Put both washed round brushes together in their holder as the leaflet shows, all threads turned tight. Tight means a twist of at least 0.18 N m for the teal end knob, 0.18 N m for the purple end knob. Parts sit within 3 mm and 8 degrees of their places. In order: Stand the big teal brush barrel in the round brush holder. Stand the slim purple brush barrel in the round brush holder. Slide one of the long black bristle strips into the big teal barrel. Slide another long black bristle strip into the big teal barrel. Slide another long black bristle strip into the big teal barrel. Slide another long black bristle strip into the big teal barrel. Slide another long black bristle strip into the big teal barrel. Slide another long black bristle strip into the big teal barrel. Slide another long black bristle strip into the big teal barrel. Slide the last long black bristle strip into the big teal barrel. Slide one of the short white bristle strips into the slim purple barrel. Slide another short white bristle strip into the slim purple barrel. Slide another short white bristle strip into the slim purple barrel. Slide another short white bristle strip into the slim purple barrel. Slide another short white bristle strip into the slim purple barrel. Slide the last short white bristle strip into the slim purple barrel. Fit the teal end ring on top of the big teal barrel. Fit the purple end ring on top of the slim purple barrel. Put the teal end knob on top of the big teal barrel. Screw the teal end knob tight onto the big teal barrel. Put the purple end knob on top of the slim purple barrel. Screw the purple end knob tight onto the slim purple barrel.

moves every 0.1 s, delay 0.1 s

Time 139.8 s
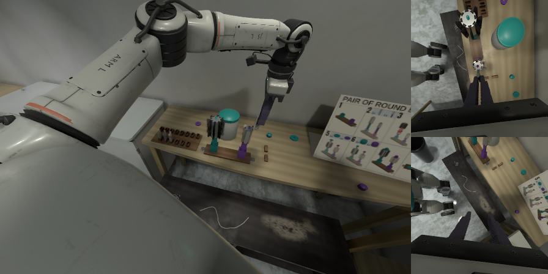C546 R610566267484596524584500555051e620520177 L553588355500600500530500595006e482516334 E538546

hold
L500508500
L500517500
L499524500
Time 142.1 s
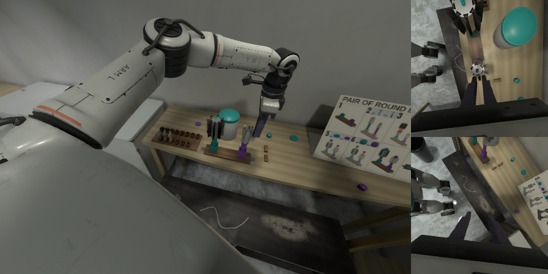C546 R610566267484596524584500555051e620521177 L553599355500600500530500595015e481520335 E538546

L477467505500509500500
L457482511500517500500
L443493515500523500503
L439497516500525501500
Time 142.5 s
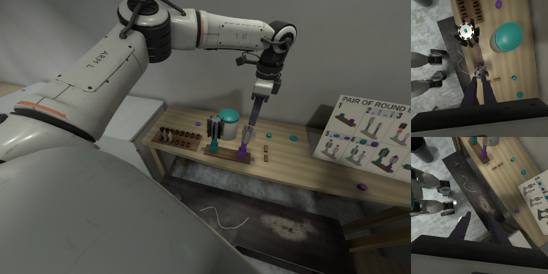C546 R610567267484596524584500555051e620521177 L540588359501600501547499588015e464514339 E538546

L439497515500525501505
L439497515499525501500
L438499515499524501506
L439502515500525501500
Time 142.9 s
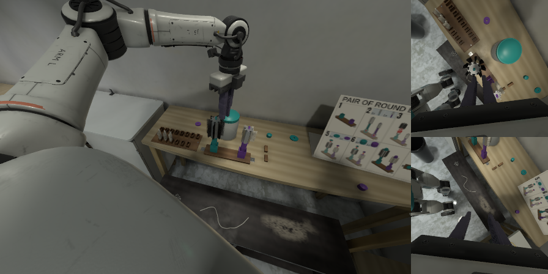C546 R610566267484596524584500555051e620521177 L513587366501600500577499564015e439517340 E538546

L441509515500525501500e453510491
L443519514500525501500
L446529513500525501500
L449535513499525501500
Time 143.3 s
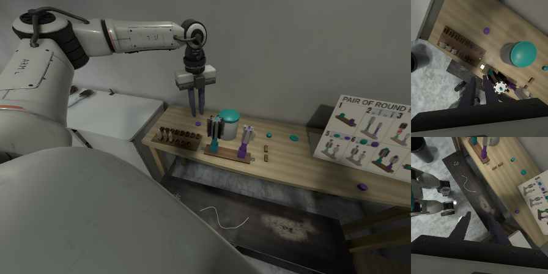C546 R610566267484596524584500555051e620520177 L487592372500600501595499531021e419523336 E538546

L450537513499525501500
L451537513500525500500
L454537511501524500500
L459538510501521500500
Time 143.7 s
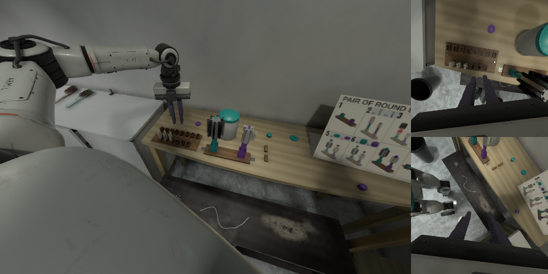C546 R610566267484596524584500555051e620520177 L466608378500600500600500494021e407532330 E538546

L471536507500516500500
L485529504500510501500
L496519501
L500508500501501500500
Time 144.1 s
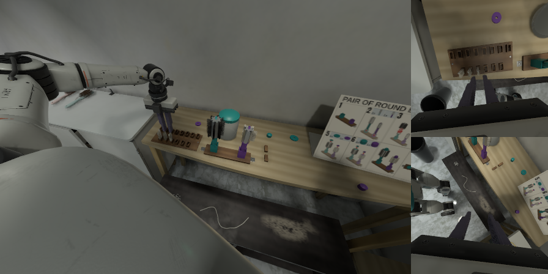C546 R610566267484596524584500555051e620520177 L455623380500600500596500473021e405535329 E538546

hold
hold
hold
L500506501
